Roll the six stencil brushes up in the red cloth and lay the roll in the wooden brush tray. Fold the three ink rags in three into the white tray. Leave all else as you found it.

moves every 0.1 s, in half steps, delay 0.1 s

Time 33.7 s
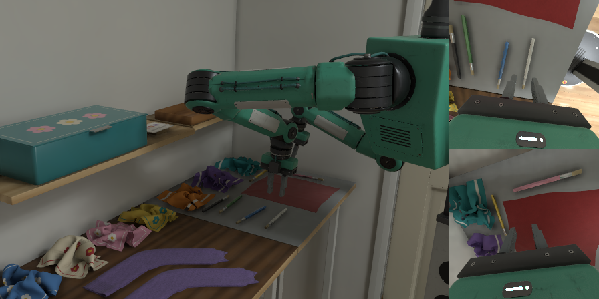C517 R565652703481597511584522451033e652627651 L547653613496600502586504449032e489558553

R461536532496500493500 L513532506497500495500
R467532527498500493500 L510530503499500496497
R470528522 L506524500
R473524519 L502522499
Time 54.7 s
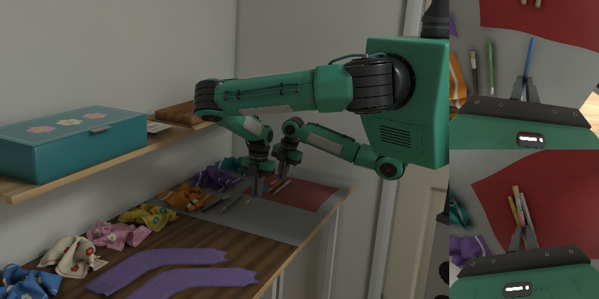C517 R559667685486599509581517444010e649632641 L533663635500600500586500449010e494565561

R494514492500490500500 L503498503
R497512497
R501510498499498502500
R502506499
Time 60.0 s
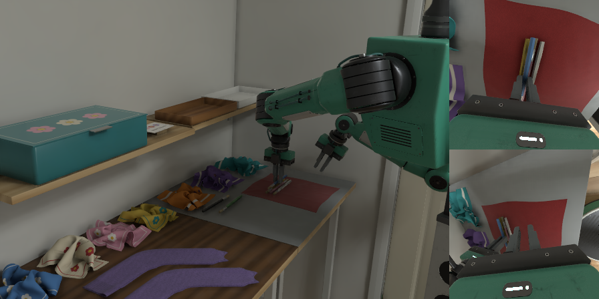C517 R595655687463591521578542454017e691639632 L558669686500600500586500449010e538578601

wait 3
L499496496
R499498496
hold
hold
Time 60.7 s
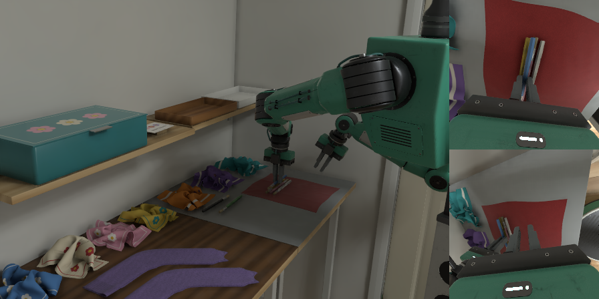C517 R595655686463591521578542454017e691639632 L557669685500600500586500449010e538578601

hold
L501500496
L499502496
L499506496
L501508496499500502500
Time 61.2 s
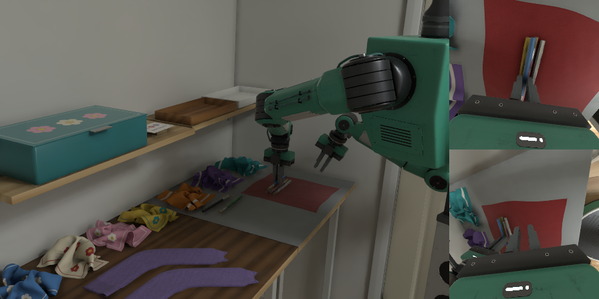C517 R595655686463591521578542454017e691639632 L557670685500600500586500449010e538579601

L501506496
R501498498 L499502496
L499500498
L499498498500500500510
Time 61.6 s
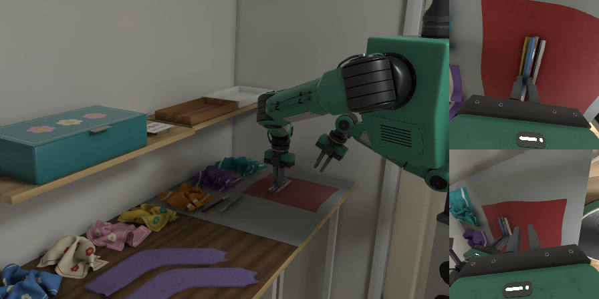C517 R595655686463591521578542454017e691639632 L557672685499600500586500449010e539579601

L501498496500500500506
hold
hold
hold
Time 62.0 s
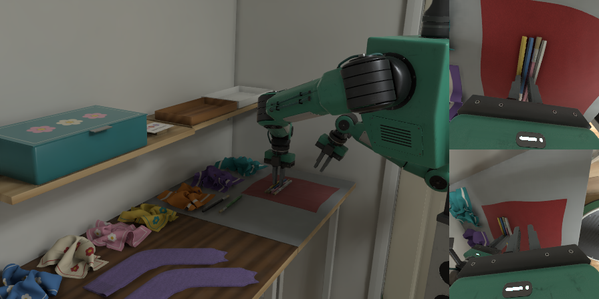C517 R595655686463591521578542454017e691639632 L558672685499600499586500449016e539580601

hold
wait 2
L499492498502500499500
L498488499
L497480497
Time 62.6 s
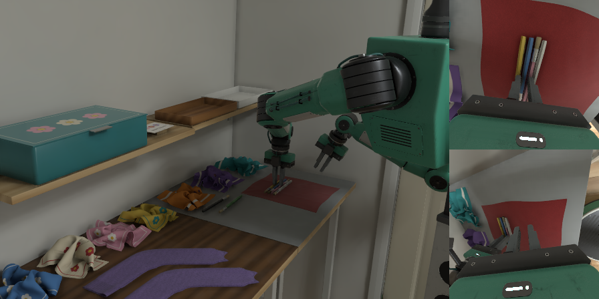C517 R595655686463591521578542454017e691639632 L558671685500600500586500449016e539579601

L500476494500500500503
L490472484
L481472473500500500506e459476483
L467476459e444474472
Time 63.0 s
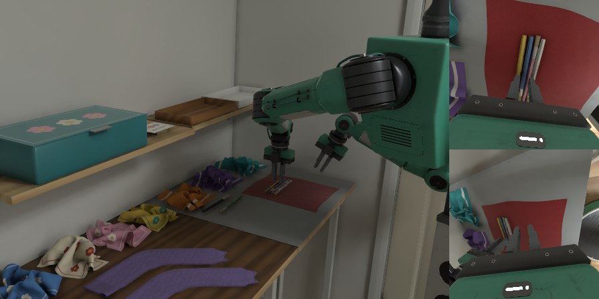C517 R596655686463591521578542454017e691639632 L556666683500600500586501449023e532575598

L458482445501500498503e434478463
L450488439500500500500
L444494437
L439500438502498501500
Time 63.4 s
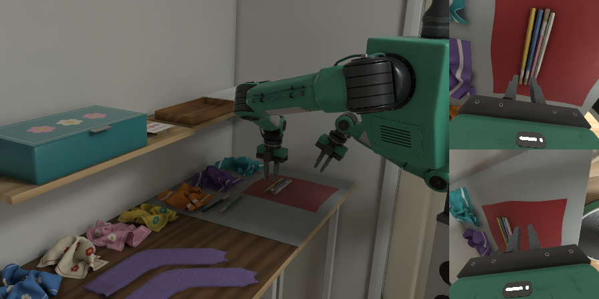C517 R595655686463591521578542454017e691639632 L546663672499600501586501449026e516570589

L437502439
L434504440501498502500e452490450
L434506442e457490449
L434506440501498502500e459492450
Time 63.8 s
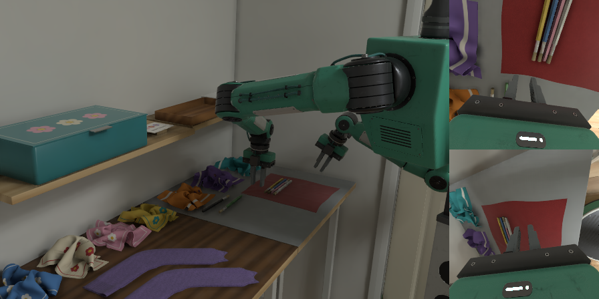C517 R595655686463591521578542454017e691639632 L533664661498600502587502450026e507569579

L436506441501498502500
L441506447501498502500
L448510451499498502500
L458512458
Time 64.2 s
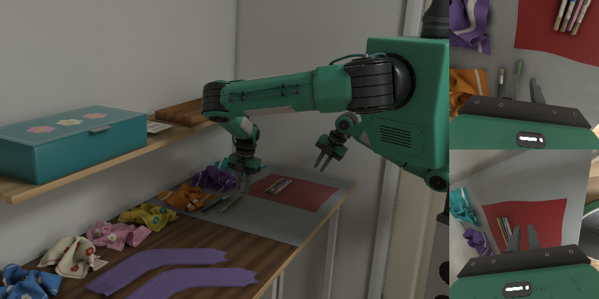C517 R595655686463591521578542454017e691639632 L518666648496600503588505452026e497567565

L468514467
L478516477
L486516483
L495516490e502502501
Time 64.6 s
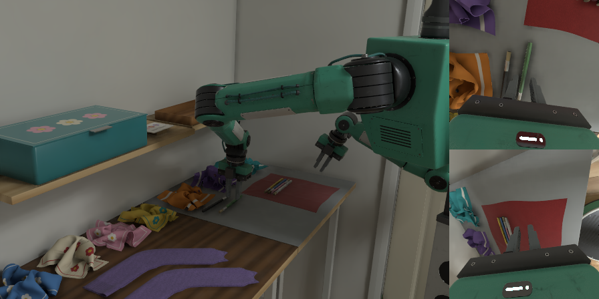C517 R595655686463591521578542454017e691639632 L511670641496600503588505452026e495569560

L497516495e505506506
L500512500
L502512499
L502508499
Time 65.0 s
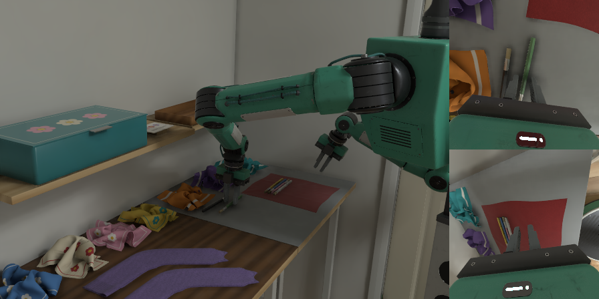C517 R595655686464591521578542454017e691639632 L510673641496600503588505452026e495570560

L501504498
hold
hold
L501498498502500501474
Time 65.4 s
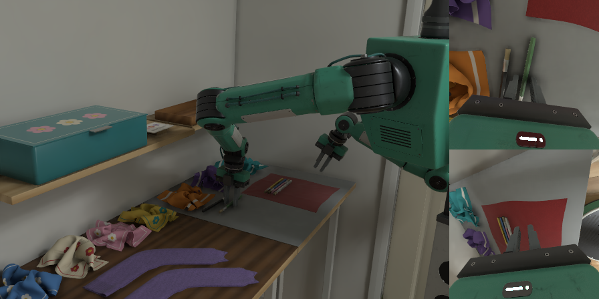C517 R595655686463591521578542454017e691639632 L510674641496600503588505452026e496571561

hold
hold
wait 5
L502498501
hold
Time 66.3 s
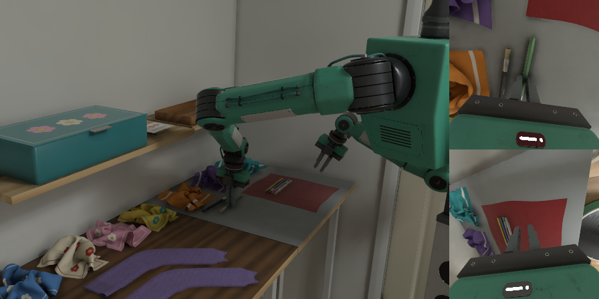C517 R595655686463591521578542454017e691639632 L510674641496600504588505452010e495571560

hold
hold
L502494499
L503488497
L505482497
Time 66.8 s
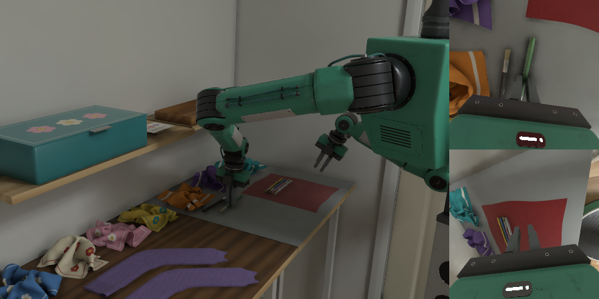C517 R595655686463591521578542454017e691639632 L511674641496600504588505452010e495570560

L506476500
L515472507
L525470514498500501500
L540472527498502501500
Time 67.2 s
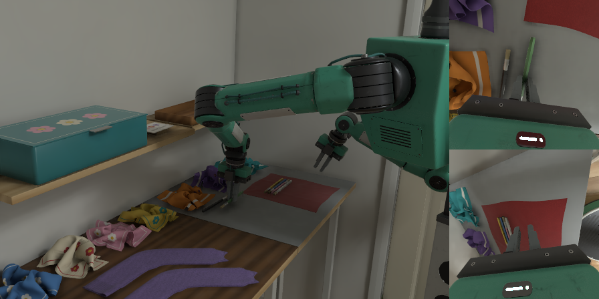C517 R595655686464591521578542454017e691639632 L512670641496600504588505452010e495568560

L551476538500504500500e522492544
L557482547500504500500e530496553
L560486552e537502557
L563490555
